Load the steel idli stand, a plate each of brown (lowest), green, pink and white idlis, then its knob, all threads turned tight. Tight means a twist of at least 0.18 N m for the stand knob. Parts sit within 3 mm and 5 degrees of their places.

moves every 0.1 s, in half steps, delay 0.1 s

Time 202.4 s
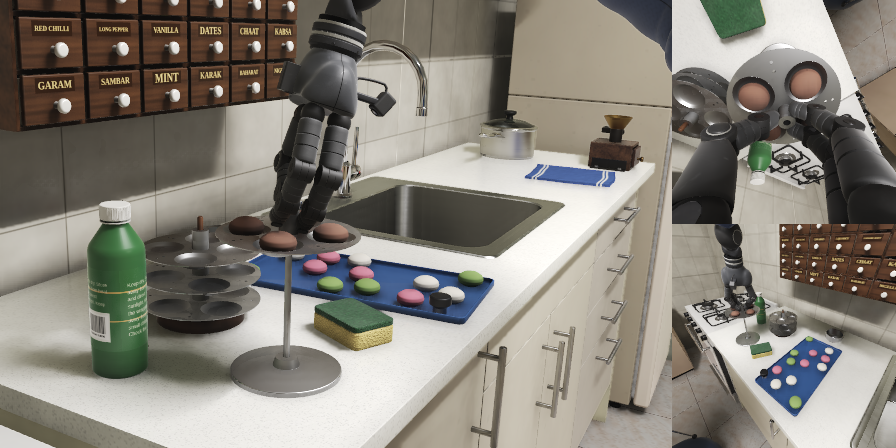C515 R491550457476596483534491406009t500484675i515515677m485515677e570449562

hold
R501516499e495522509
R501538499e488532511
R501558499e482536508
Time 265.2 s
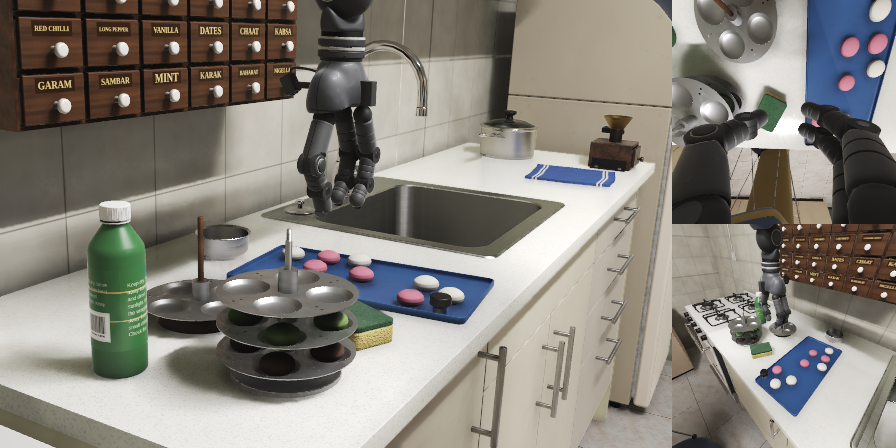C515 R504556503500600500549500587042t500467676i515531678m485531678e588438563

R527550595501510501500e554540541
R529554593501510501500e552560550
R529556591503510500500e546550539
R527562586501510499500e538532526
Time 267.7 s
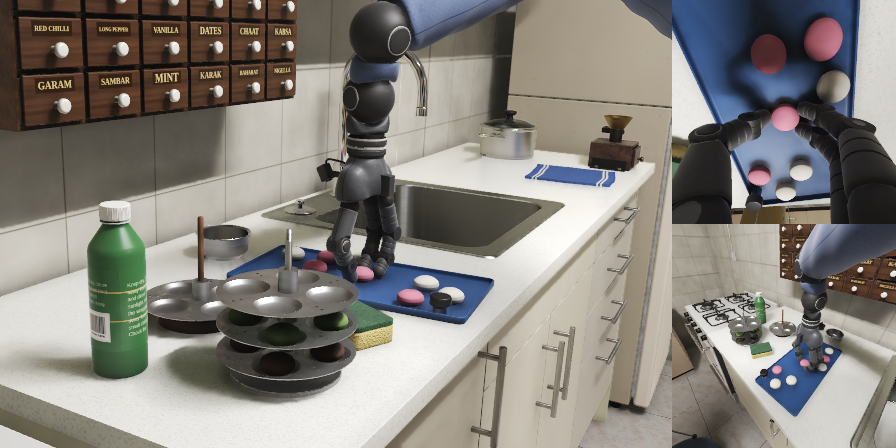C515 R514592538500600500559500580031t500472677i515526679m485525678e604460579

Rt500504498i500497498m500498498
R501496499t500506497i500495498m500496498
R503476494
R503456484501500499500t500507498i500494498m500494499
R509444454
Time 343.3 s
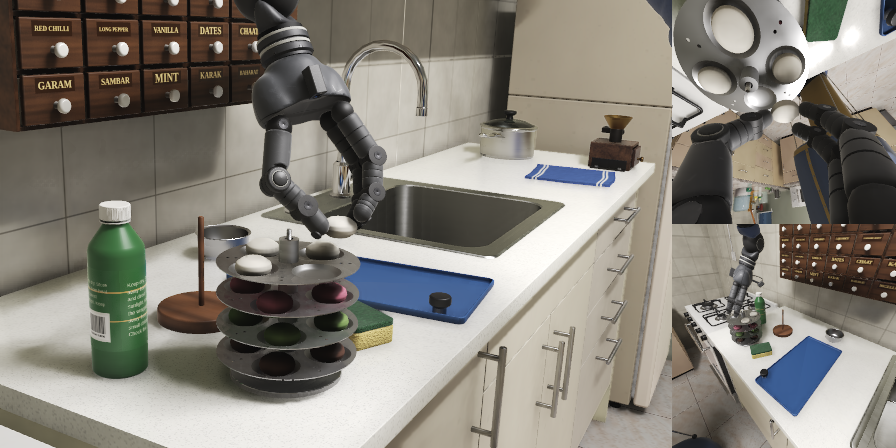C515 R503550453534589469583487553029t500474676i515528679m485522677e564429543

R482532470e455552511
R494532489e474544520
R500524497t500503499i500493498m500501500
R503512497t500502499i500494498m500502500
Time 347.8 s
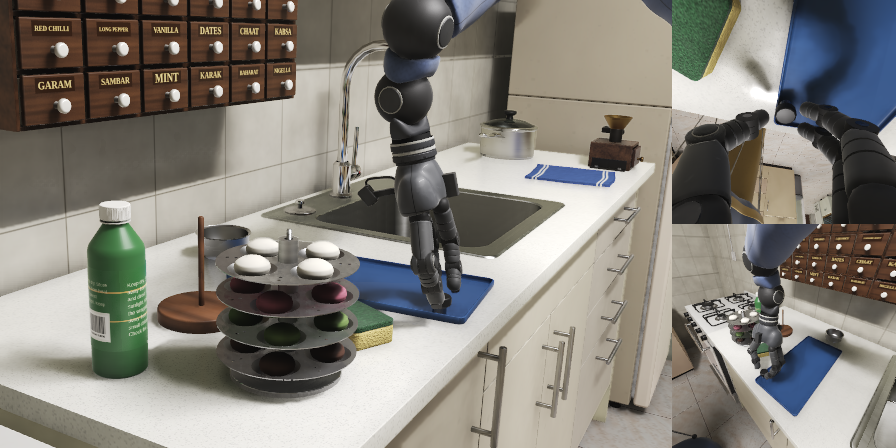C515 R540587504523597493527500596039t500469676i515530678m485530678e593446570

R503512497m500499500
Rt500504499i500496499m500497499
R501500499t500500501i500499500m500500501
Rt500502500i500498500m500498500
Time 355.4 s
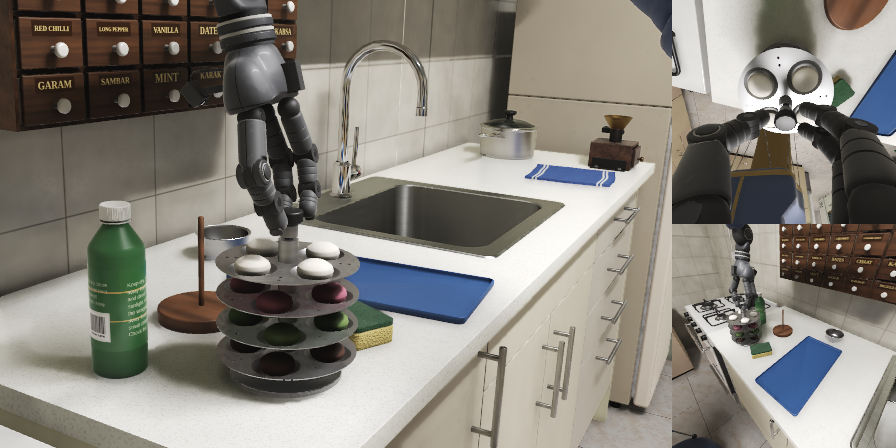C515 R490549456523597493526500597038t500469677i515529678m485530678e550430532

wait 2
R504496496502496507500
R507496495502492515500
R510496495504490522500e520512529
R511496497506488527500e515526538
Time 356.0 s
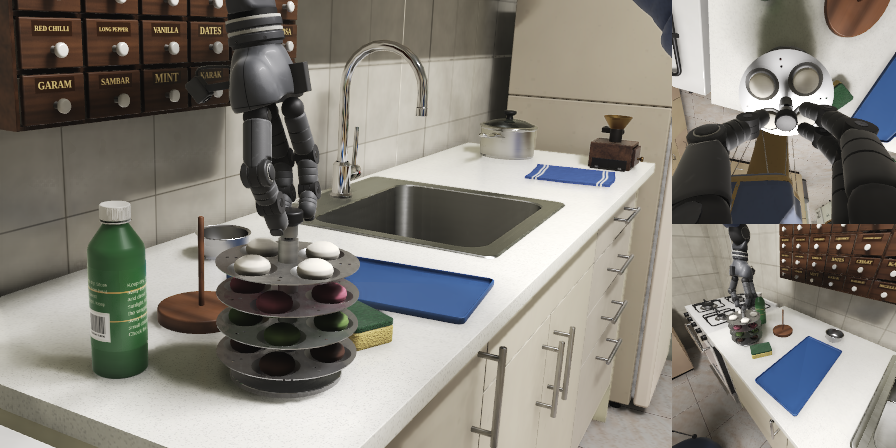C515 R490549456517598495522501598038t500469677i515529678m485530678e552429533

R508496497505488524500e513520531
R507496495504490520500e514506518
R504496496502494513500e510502509
hold
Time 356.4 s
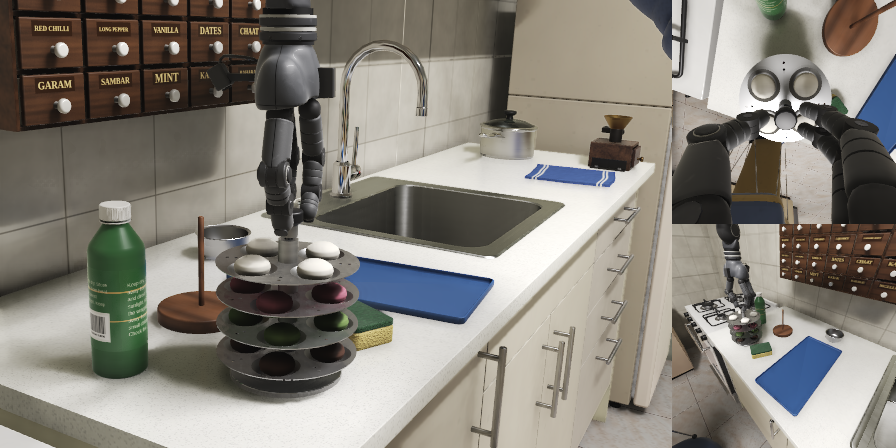C515 R491549455501600499514500599038t500469677i515529678m485530678e555431538

hold
hold
hold
R503498497500464500500
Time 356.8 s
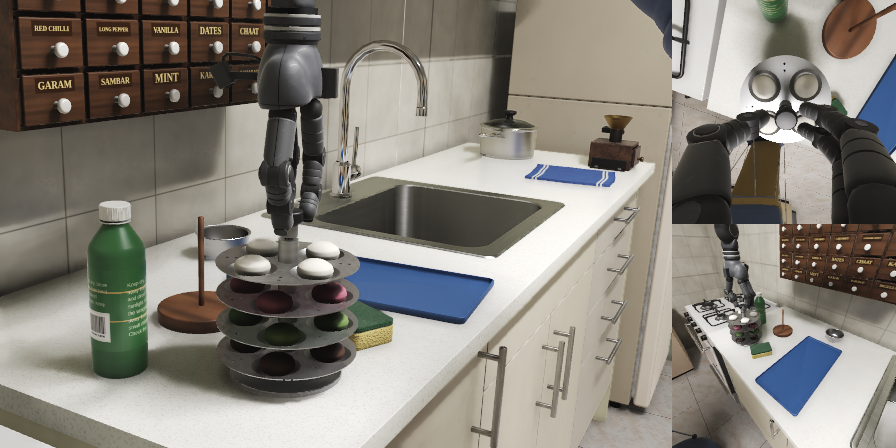C515 R491549455500600500514500599038t500469677i515529678m485530678e556431539

R506498497500428500500e503494497
R506496497501412501500
R506498497500410500500e506496500
R504498498500410500500
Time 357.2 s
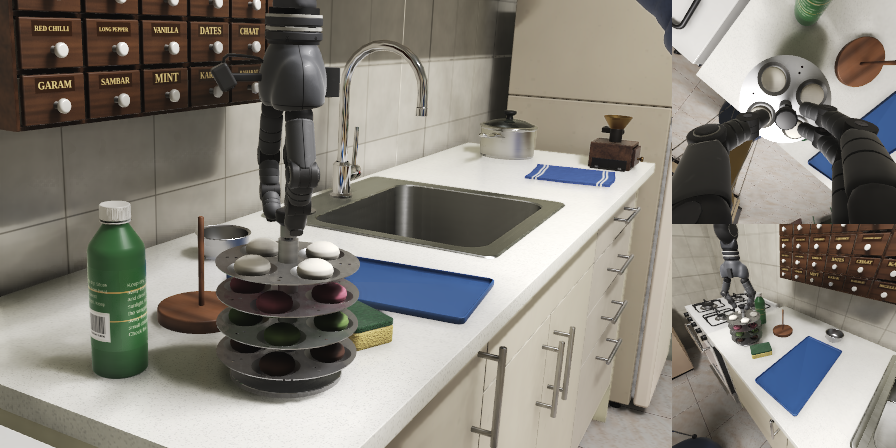C515 R492549455500600500466500594038t500469677i515529678m485530678e557429538

R503498500500410500500e507498504
R503496500499410501500
R504498498500416500500
R504496498500446500500
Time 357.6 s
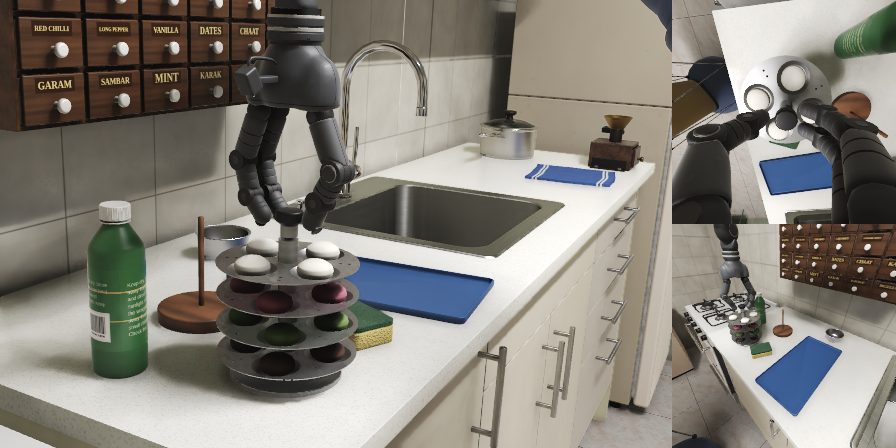C515 R492549456500600499416500554038t500469677i515529678m485530678e558427537

R503496497e499506507
hold
hold
hold
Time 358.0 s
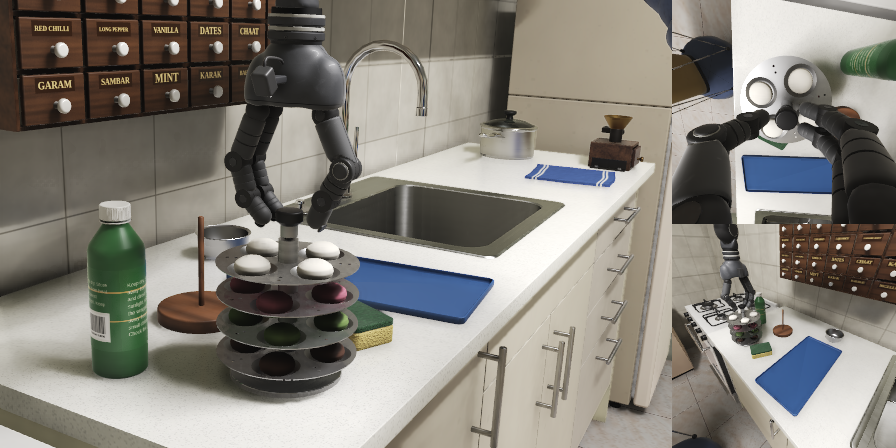C515 R492549456500600499408500540038t500469677i515529678m485530678e559426537

hold
Rt500505500i500495500m500495500
hold
Rt500505500i500495500m500495500
Rt500505500i500495500m500495500
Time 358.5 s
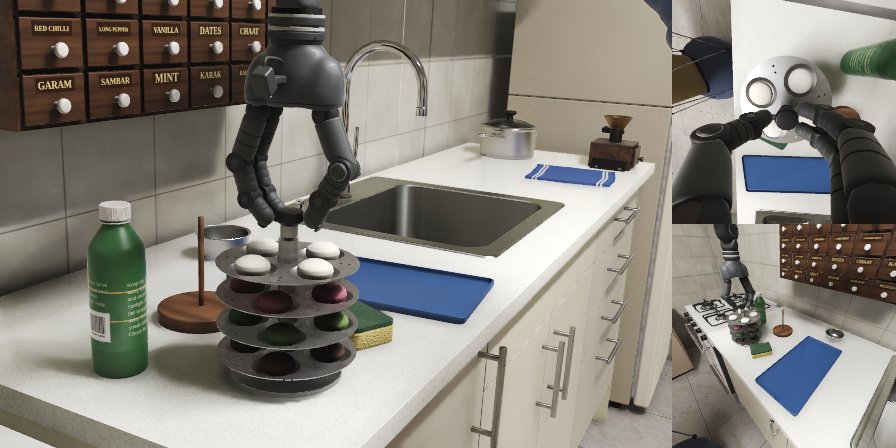C515 R492549456500600499408500540030t500474677i515525678m485526678e559426537

Rt500505500i500495500m500495500
Rt500505500i500495500m500495500
Rt500501500i500499500m500499500
Rt500504498i500496498m500497498
Rt500508497i500493498m500494498
Rt500510496i500492497m500493497
R503498497500522500500t500509497m500493498
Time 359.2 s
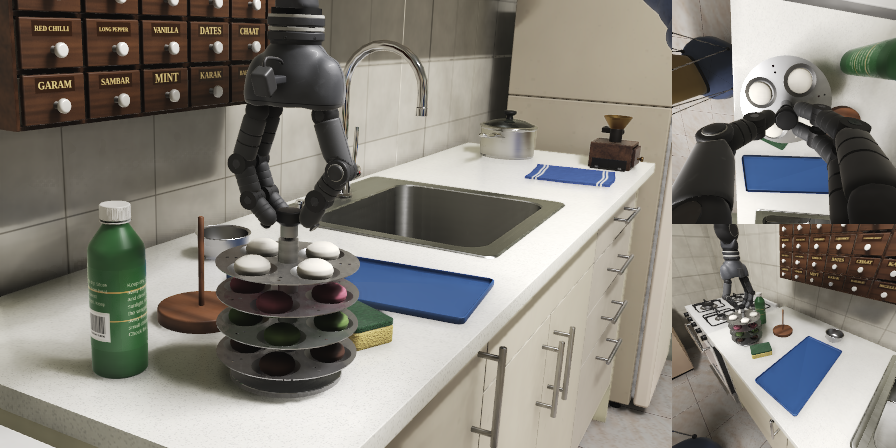C515 R492549456500600499409500540021t500478676i515522678m485522678e559426537

R501498496500560500500t500509497i500492497m500493498
R501496496500588500500e490516508
R501498496500598500500
R500498497500600500500e489520509
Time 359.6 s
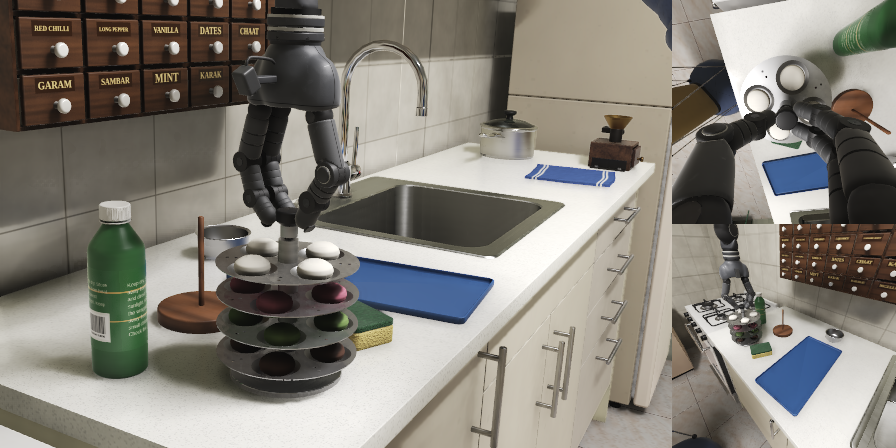C515 R492549455500600499429500570020t500479676i515521678m485522678e558427537

R500496497501600499500
R500498497501600499500e488520508
R500498497501600501500
R500498497501600501500e492520512
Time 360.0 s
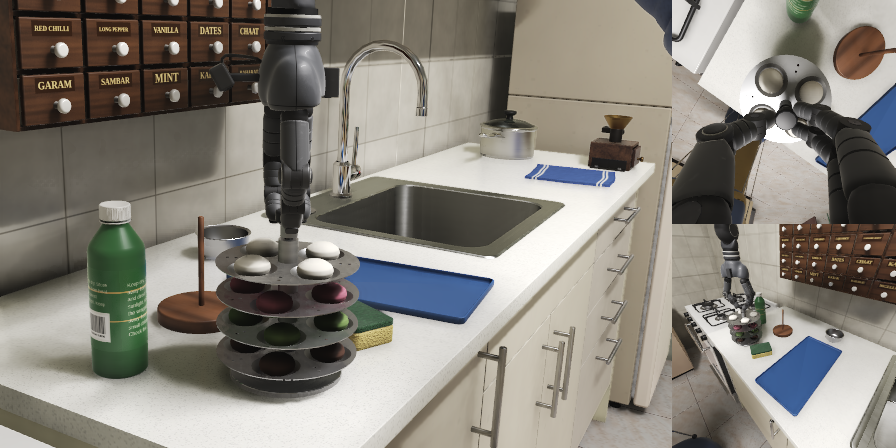C515 R492549455500600500493500600020t500479676i515521678m485521678e556430538

R500498497500600500500
R499498499500600500500e491520510
R500498500501600499500
R500498500501600499500e492518512
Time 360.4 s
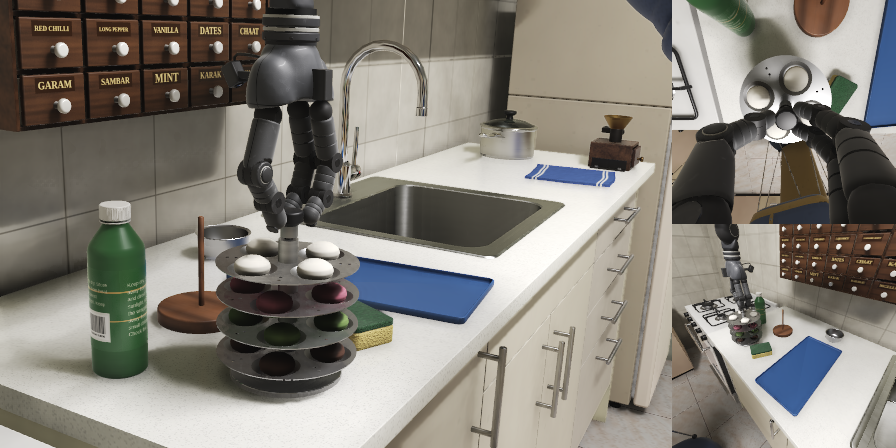C515 R491549455500600500561500580020t500479676i515521678m485521678e555433540

R500498500500600500500
R501498501501600501500e495520514
R503498500501600501500
R503498500501600499500e493518510
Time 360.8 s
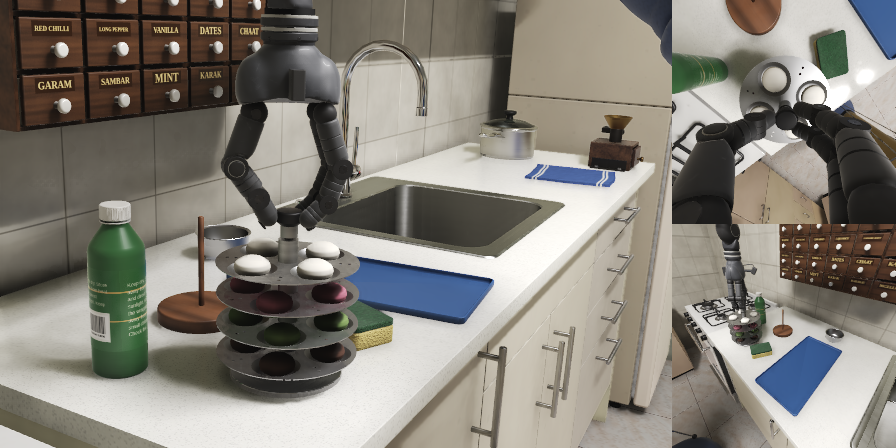C515 R491549456500600499598500520020t500479676i515521678m485521678e554436542

R503498500501600499500
R503498500500600500500e495520512
R503498500500600500500
R504498501500600500500e496520513
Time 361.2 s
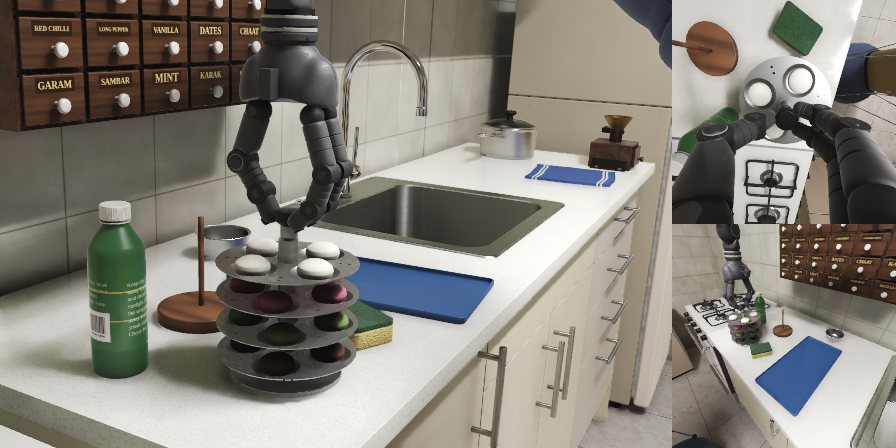C515 R491549456500600500587500450020t500479676i515521678m485521678e553438543

R506498500501600499500
R504500498500600500500e496518510
R504498498500600500500
R506498497500600500500e496518513
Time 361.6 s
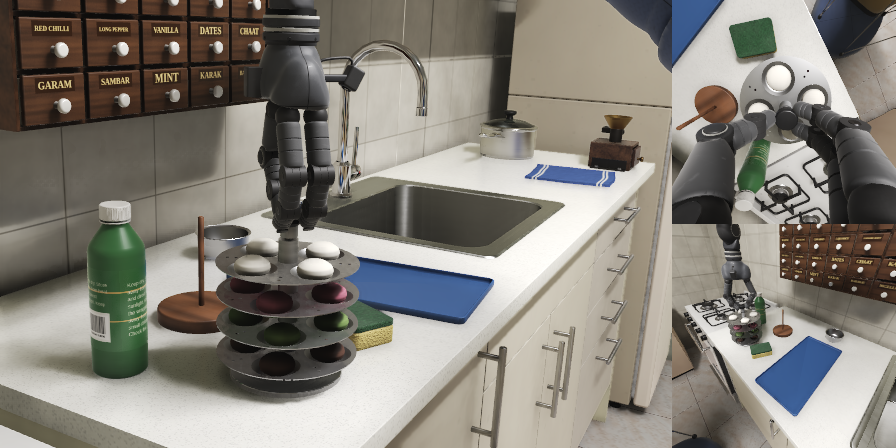C515 R491549457500600499532499405020t500479676i515521678m485521678e553441545

R506500497501598499500
R506500497501596499500e504498501
R506498497500596500500e511484494
R506498497500596500500
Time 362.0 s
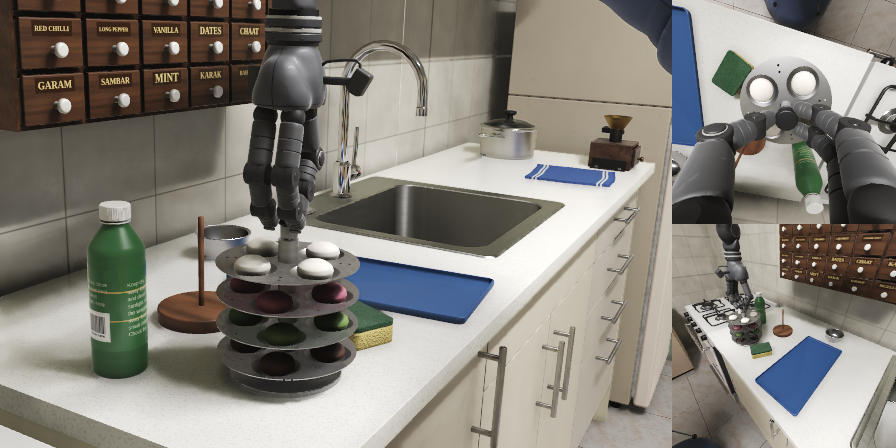C515 R492549457500600499463499407020t500479676i515521678m485521678e552441545

R504500496500596500500e497508506
R504500496500598500500
R504500496500600500500e495516506
R503500494500600500500
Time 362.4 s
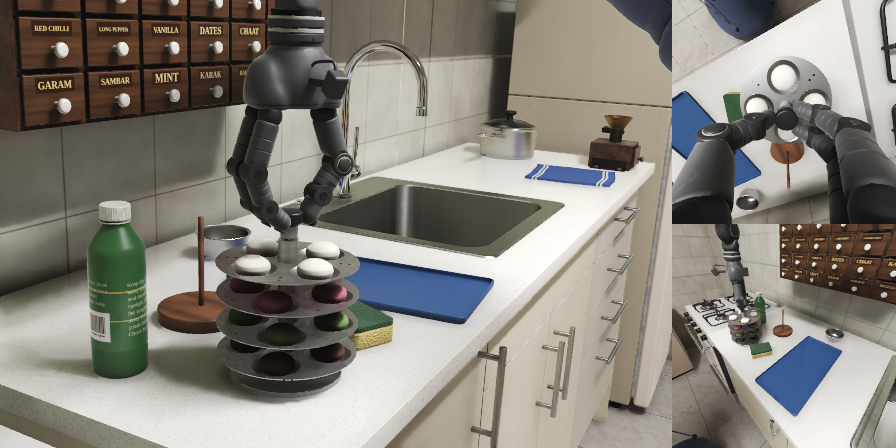C515 R492549457500600499412499453020t500479676i515521678m485521678e553440545

R503500494500586500500e492518506
R504498496500548500500
R503500497500516500500
hold
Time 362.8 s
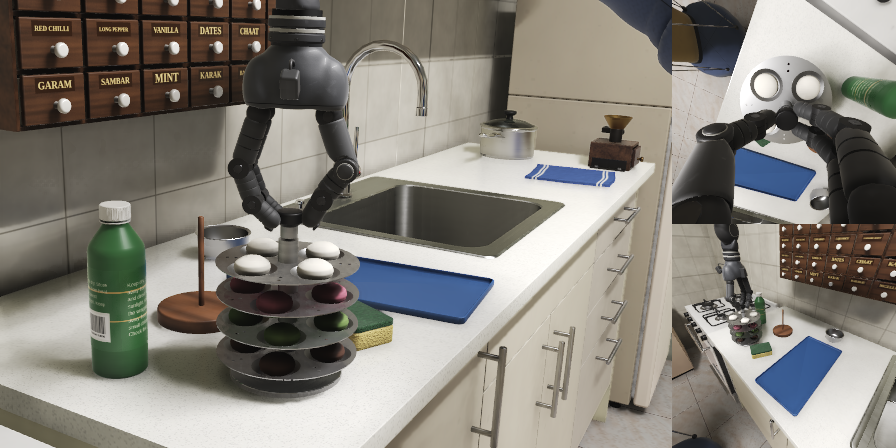C515 R492549456500600499400500508020t500479676i515521678m485521678e552442546

hold
Rt500505498i500495499m500496499
Rt500501500i500499500m500499500
Rt500499500i500501500m500501500
Rt500498500i500503500m500503500
Rt500496500i500504500m500504500
Rt500496500i500504500m500504500
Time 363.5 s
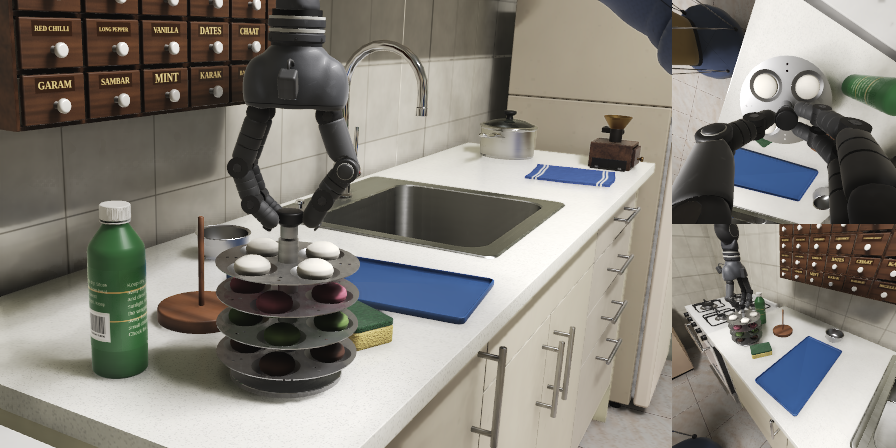C515 R492549456500600499400500509023t500477676i515523678m485523678e552442546

R503498497i500504500m500504500
Rt500497500i500502500m500501500
R503496497500484500500
R501496499500448500500
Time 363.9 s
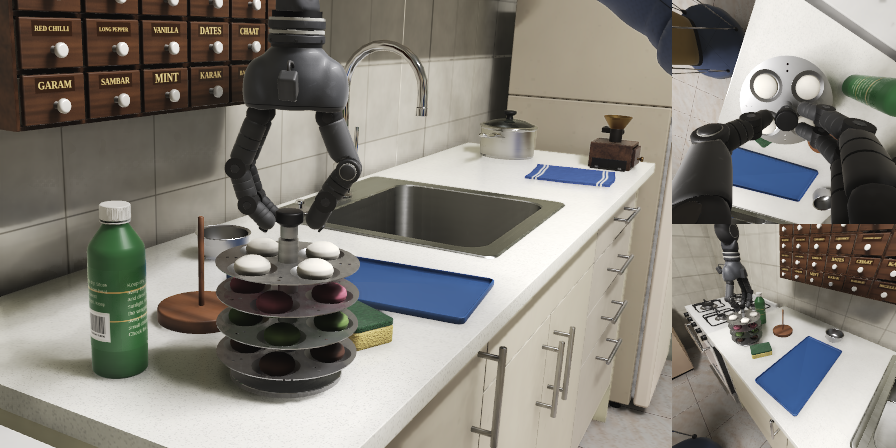C515 R492550456500600499400500509032t500473676i515527678m485527678e552442546

R501496501500416500500m500501500e504498501
R501496501501402501500m500501500
R500498500500400500500e504498501
R501496499500400500500
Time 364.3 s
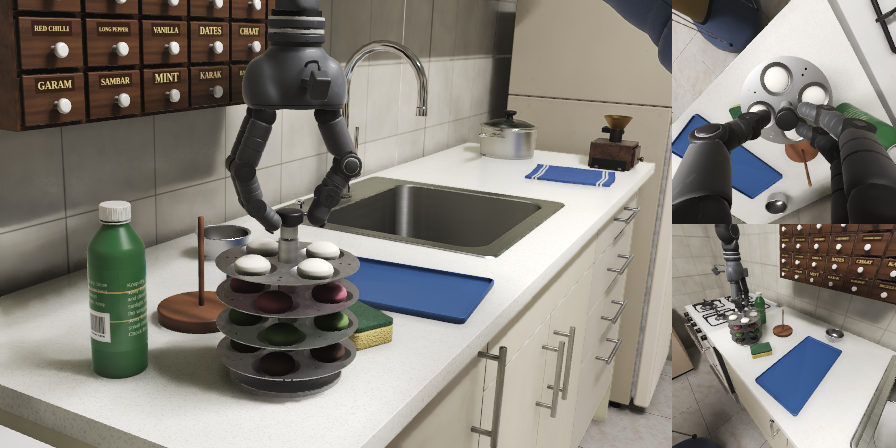C515 R492550457500600499409500459033t500472676i515527678m485527678e553441545

R500498500500400500500e504498501
R500496500499400501500
R499498499500400500500e503496500
R500496497500400500500
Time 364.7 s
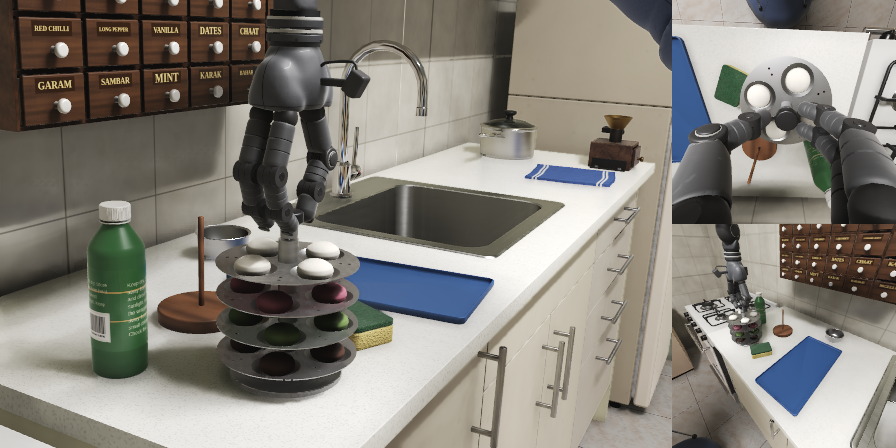C515 R492550457500600499459499409033t500472676i515527678m485528678e554439544

R498498496500402500500e500494497
R500496497499402501500
R500498497500400500500e503492497
R500496497501400501500
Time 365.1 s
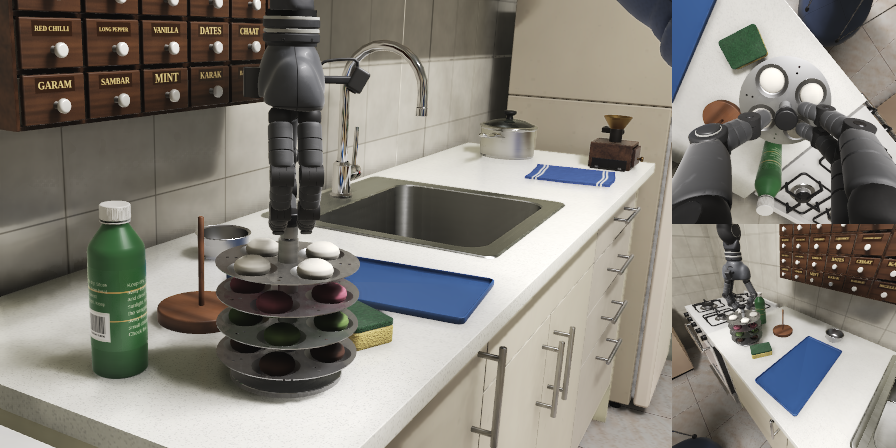C515 R491550457501600499529499404033t500472676i515527678m485528678e555436543

R500496494501400501500e500494494
R500496494499402501500
R501498496500400500500
R500498497500400500500e503490494
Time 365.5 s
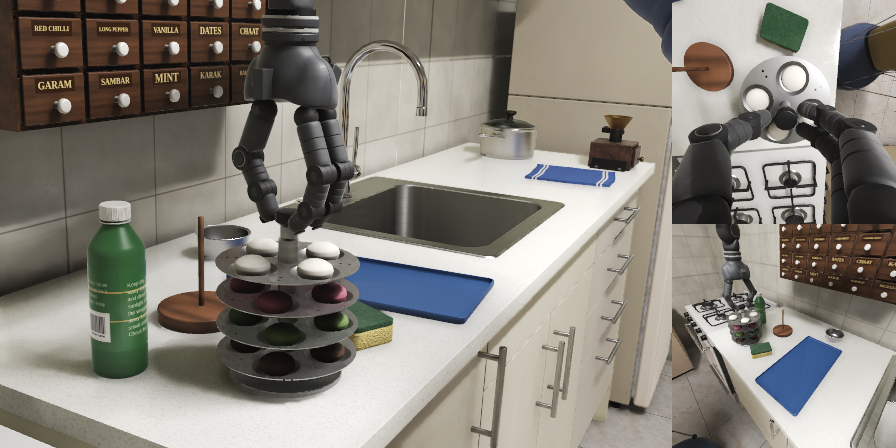C515 R491549456500600499585499447033t500472676i515527678m485528678e555434541

R503496494500400500500
R503498494499400501500e503494497
R503496494499400501500
R503496494500400500500e504492496
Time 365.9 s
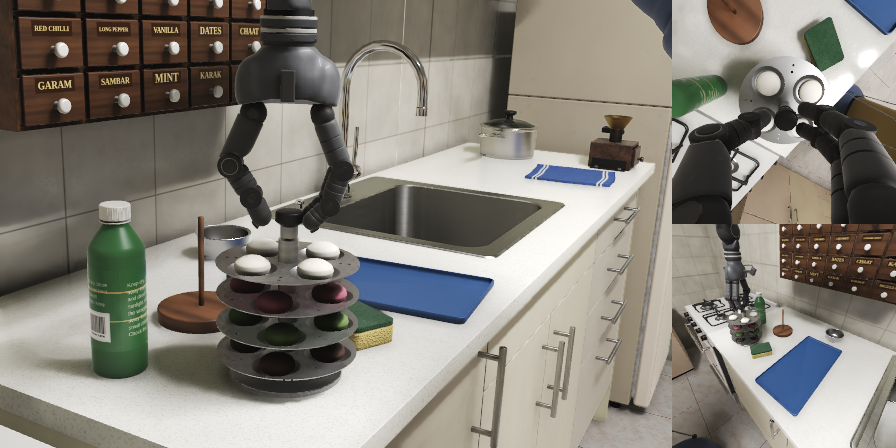C515 R491549456501600500599499516033t500472676i515527678m485528678e556431538

R504496496500400500500
R504498496500402500500e506492497
R506498497499400501500
R506498497499400501500e506492497
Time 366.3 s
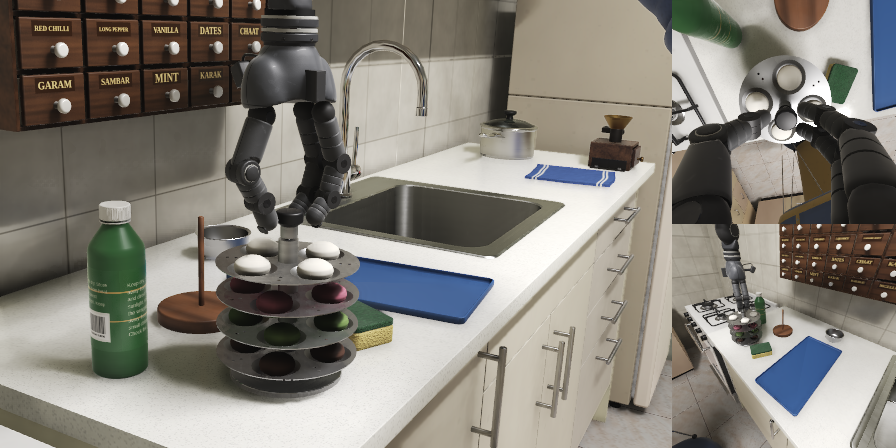C515 R491549455501600500563500577033t500472676i515527678m485528678e557428536

R506496497500400500500
R506496497500400500500e505492494
R506498497500400500500
R504498498499400501500e508494500
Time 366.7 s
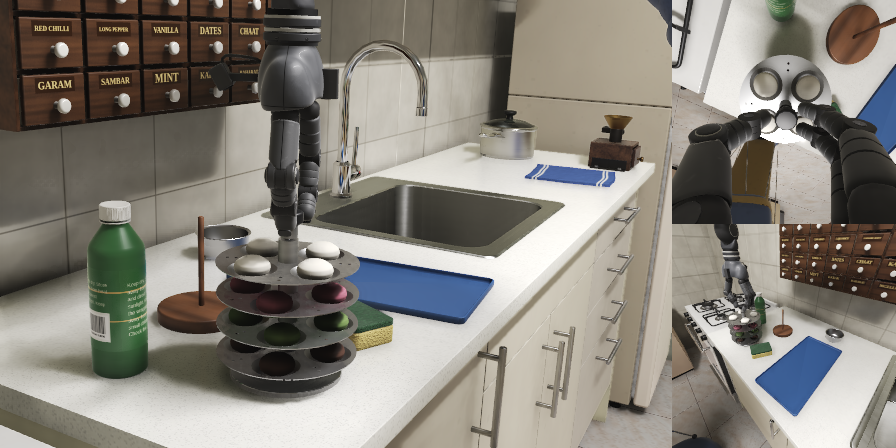C515 R492549455500600500496500600033t500472676i515527678m485528678e558424534

R504496498499402501500
R504496501500400500500e507494498
R504496501500400500500
R503496500500416500500
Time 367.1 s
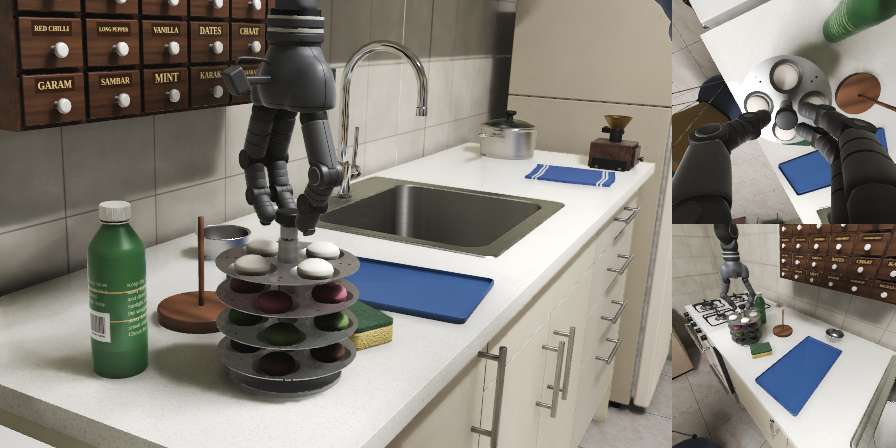C515 R492549456500600500431500573033t500472676i515527678m485528678e560422533

R503496497500452500500
R503498497
hold
hold
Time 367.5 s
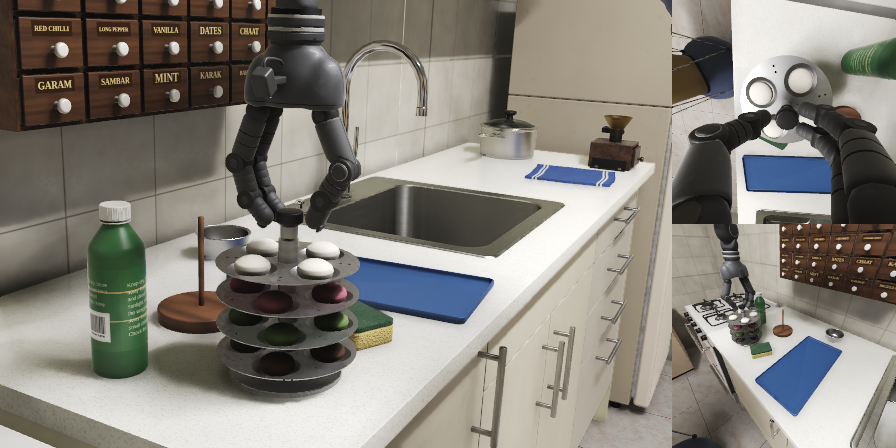C515 R492549456500600500409500540033t500472676i515527678m485528678e562420531

Rt500505500i500495500m500496500
hold
Rt500505500i500495500m500496500
Rt500505500i500495500m500496500
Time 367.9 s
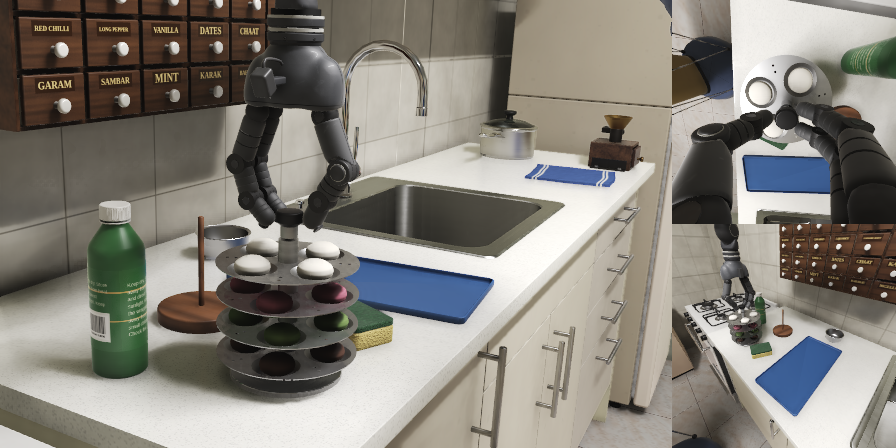C515 R492549456500600499409500541027t500475676i515524678m485525678e562420532

Rt500505500i500501500m500496500
Rt500499500i500501500m500496500
Rt500503499i500496499m500499500
Rt500506498i500492498m500497499
R503498497501514501500t500507497m500496498e487528523
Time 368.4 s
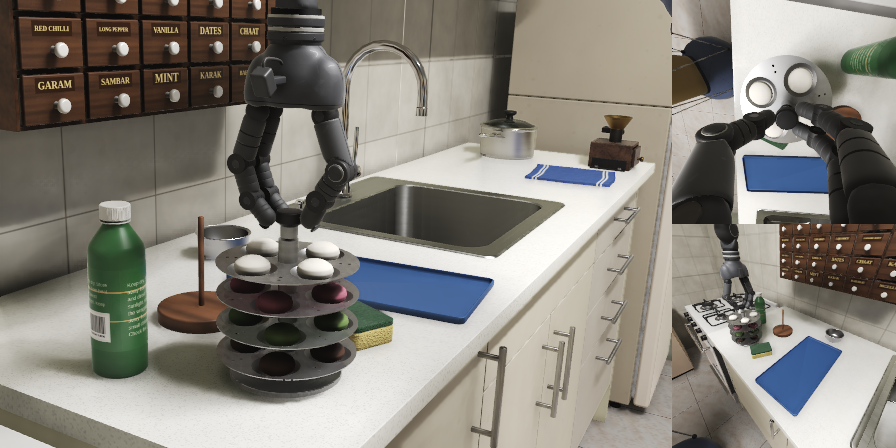C515 R492549456500600500409500541023t500477677i515524678m485522678e562420532

R501498496501552501500t500507497i500493498m500495498e478548536
R500498497500584500500t500507498
R498498496500598500500t500508498i500493498m500494499e487526518
R500498494500600500500t500510497i500493498m500494499
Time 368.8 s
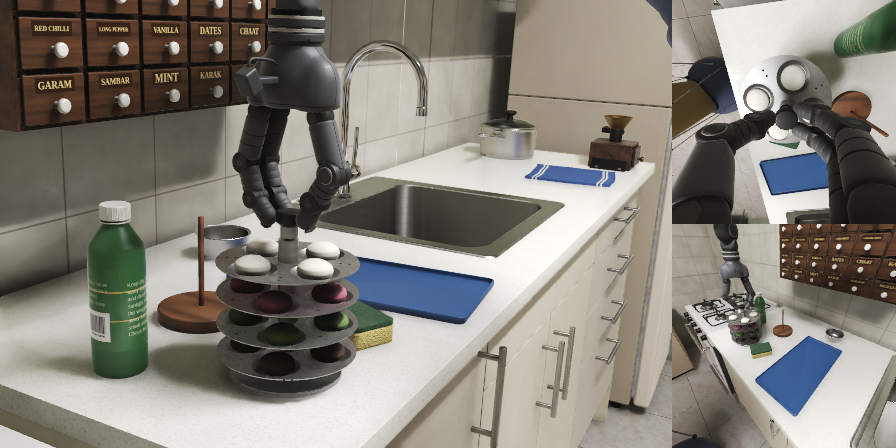C515 R492549456500600500427500568021t500478676i515521678m485521677e559426536

R500498494500600500500t500511496i500492498m500494498e489518512
R500498497500600500500
R499498499500600500500e491518510
R499498499500600500500
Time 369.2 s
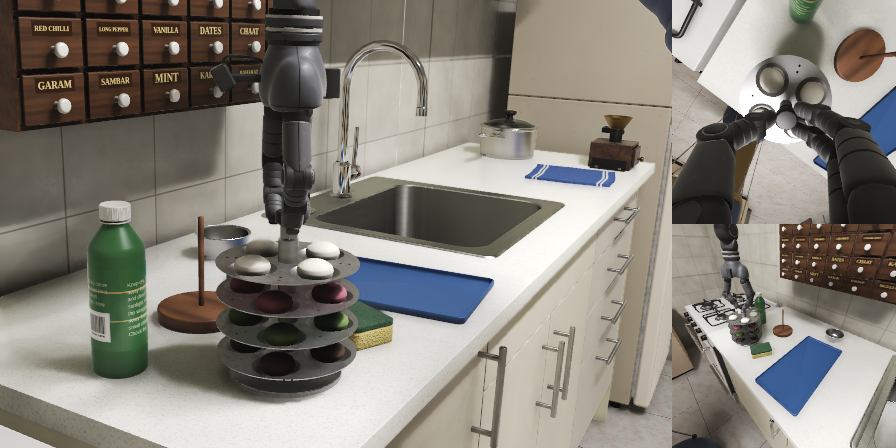C515 R492549455500600500490500599020t500479676i515521678m485521678e557428537

R499498499501600499500e489522512
R499498499501600499500
R499498499500600500500
R500498500501600501500e494518513
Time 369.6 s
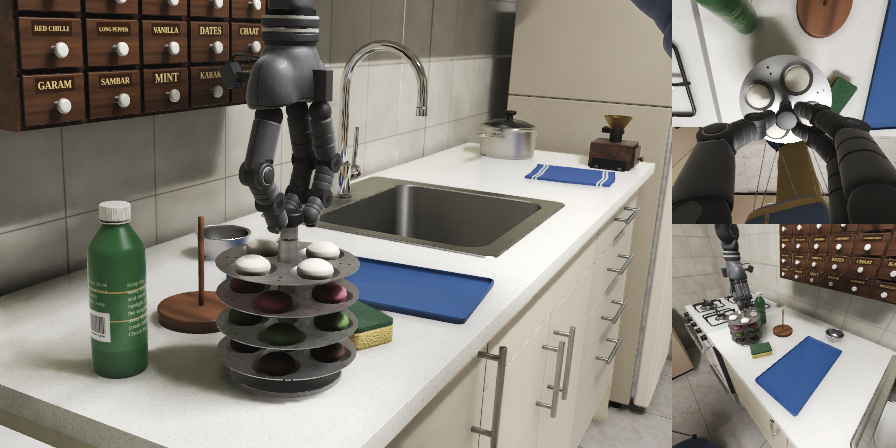C515 R491549455501600500558500582020t500479676i515521678m485521678e555432539

R501498501501600501500
R501500501500598500500
R501498501500596500500
R501498501501596499500
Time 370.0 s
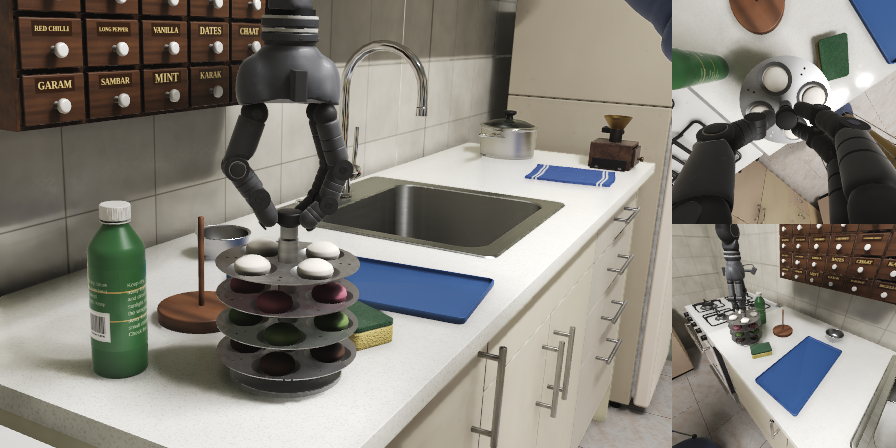C515 R491549456500600500597500523020t500479676i515521678m485521678e555434540

R503500500501598499500
R504500501500600500500
R504498501500600500500e499520516
R504500501500600500500
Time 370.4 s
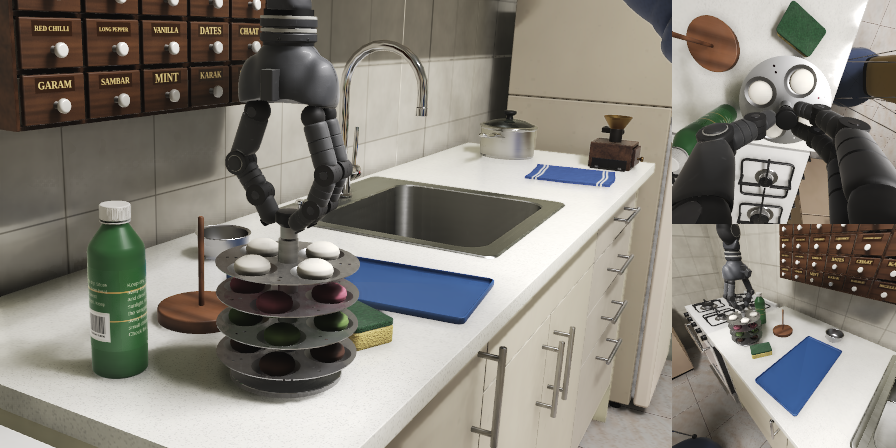C515 R491549456500600499589499455020t500479676i515521678m485521678e555434541

R506500500500600500500e495520512
R506500500500600500500
R504500498501600499500e493518510
R506500497501600499500
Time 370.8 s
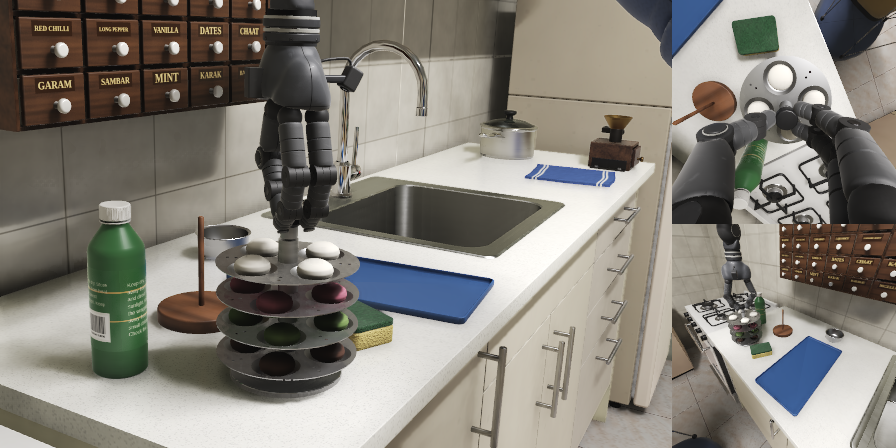C515 R491549457500600499537499407020t500479676i515522678m485521678e554437543

R506500497501598499500e493518510
R506500497500600500500
R506500497500600500500e496518510
R507500495501600501500
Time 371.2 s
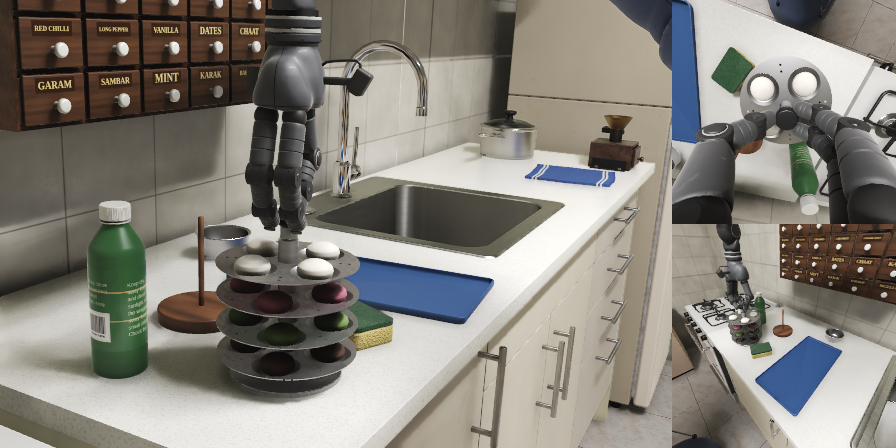C515 R492549457500600499467499406020t500479676i515522678m485521678e553440545

R505500494503600500500e492518509
R503500494501600499500e490518508
R503500494500598500500
R503500494500598500500e495514506
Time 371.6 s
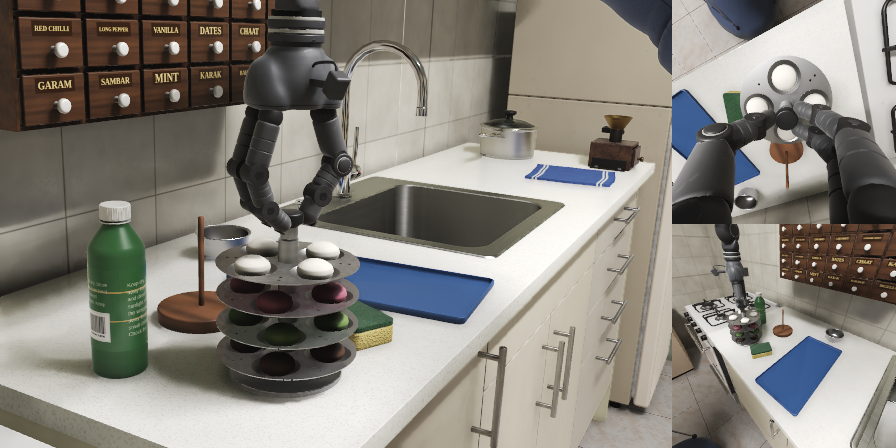C515 R492550457500600499413500451020t500479676i515521678m485521677e552442545

R503500494500588500500
R501500496500552500500
hold
hold
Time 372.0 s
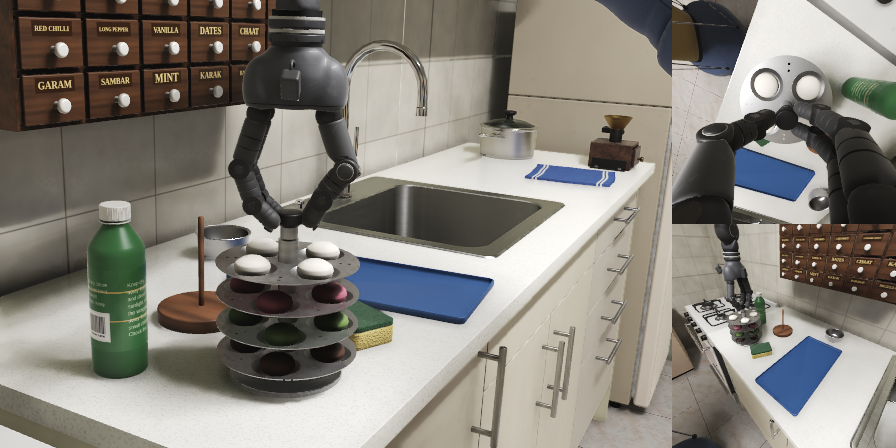C515 R492550456500600499400500507020t500479676i515521678m485521677e552443546

Rt500508497
Rt500504499i500497499m500497499
R503500497t500499500i500501500m500501500
Rt500499500i500502500m500502500
Rt500497500i500503500m500503500
Rt500496500i500504500m500504500
Rt500495500i500505500m500506500
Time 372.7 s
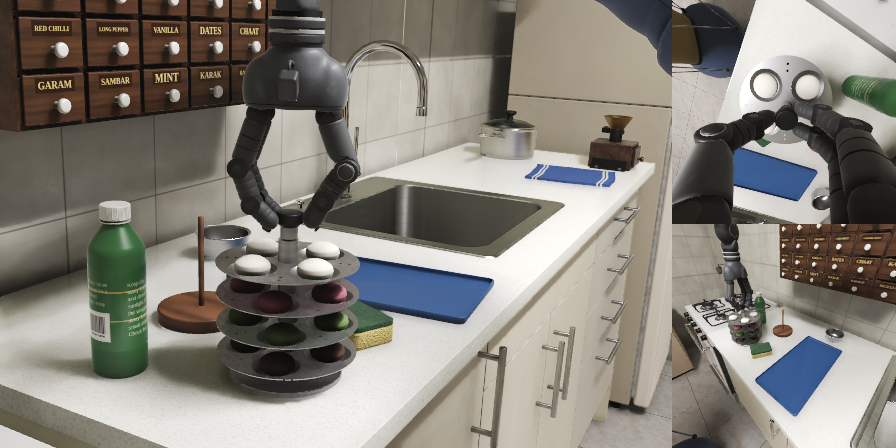C515 R492550456500600499400500508025t500476676i515523678m485523677e552443546

Rt500496500
Rm500501501
R503496497500472500500e499506504
R501496499500432500500
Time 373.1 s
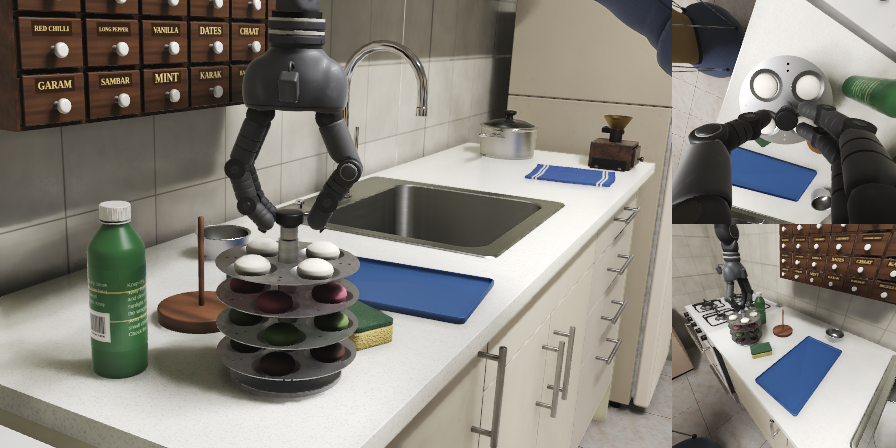C515 R492550456500600499400500506034t500471676i515528678m485528678e552443546

R501498501500408500500e504498501
R501498501500402500500
R500496500500400500500i500499500e504498501
R499496499499400501500
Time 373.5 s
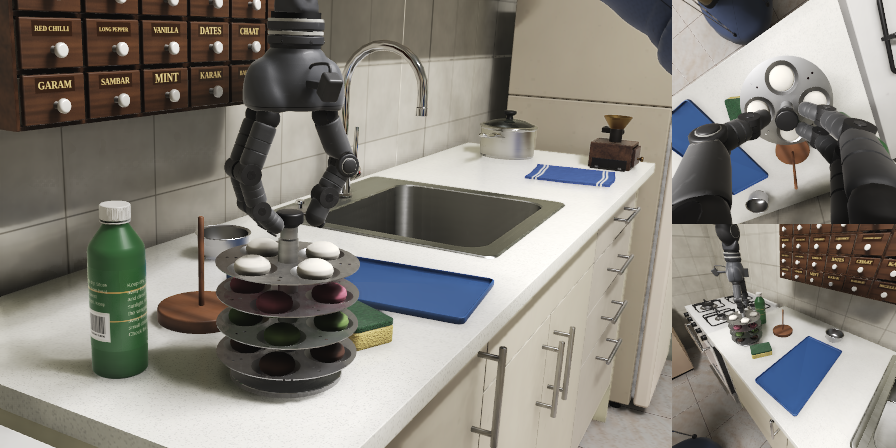C515 R492550457500600499417500445034t500471676i515528678m485527678e552442545

R500498500499400501500e504498501
R500496500501400501500
R500496497501400501500e503494497
R500498497500402500500
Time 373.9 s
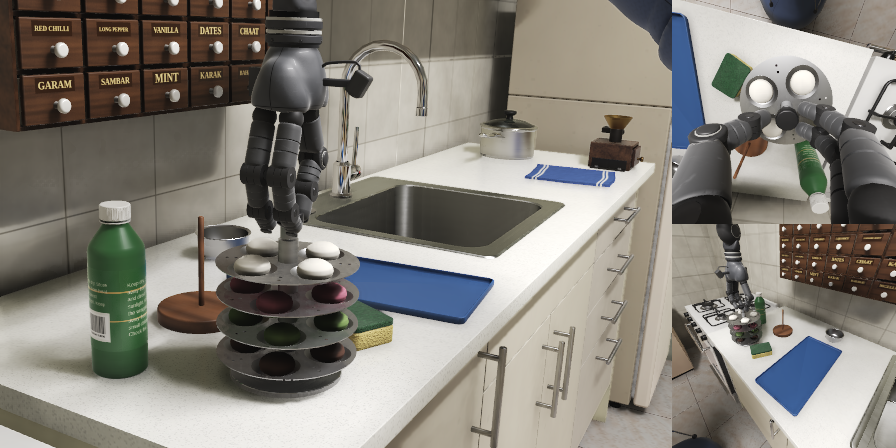C515 R492550457500600499475499403033t500471676i515527678m485527678e553440544

R500498497500402500500e503498500
R500496497500400500500
R498496496500400500500e500494497
R498496496500400500500
